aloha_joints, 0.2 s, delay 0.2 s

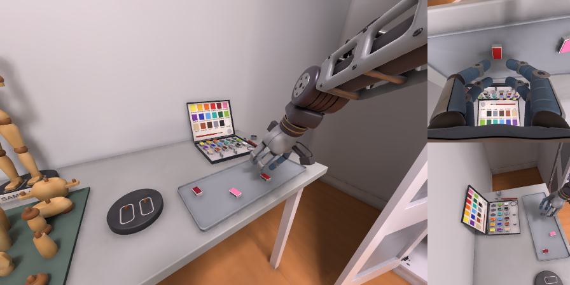R joints -17 -2 117 16 44 -127, 723 189 57, 31 30 -90, -71 71 -1, 26, tips 19 -21 147, 18 21 147, -18 20 146, -18 -20 146. Torso joints 26. Base. Head 18 24. Camera 300 219 303, 87 29 -40, 31 -95 0
[-0.303, -0.042, 2.035, 0.282, 0.768, -2.218, 0.20, 0.019, -0.021, 0.147, 0.018, 0.021, 0.147, -0.018, 0.020, 0.146, -0.018, -0.020, 0.146, 0.026, 0.000, 0.000, 0.000, 0.318, 0.413]

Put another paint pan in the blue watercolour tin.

[-0.299, -0.021, 2.063, 0.302, 0.726, -2.253, 0.21, 0.019, -0.021, 0.147, 0.018, 0.020, 0.146, -0.018, 0.020, 0.146, -0.018, -0.020, 0.146, 0.026, 0.000, 0.000, -0.001, 0.318, 0.413]
